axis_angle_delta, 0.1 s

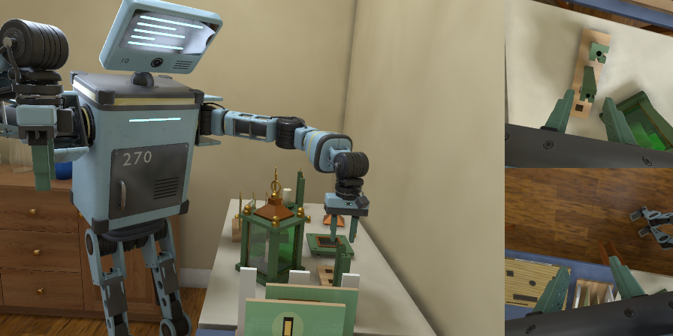R 476 -399 445, 1 0 -100, -93 36 -1, 56. L 621 294 204, 0 0 -100, -71 -71 0, 41. Base. Camera 1133 -557 622, -70 67 -24, 68 73 5

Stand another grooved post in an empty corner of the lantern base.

right position: 0.0 0.0 0.0
left position: 0.0 0.1 -2.4
base: 0.0 0.0 0.0
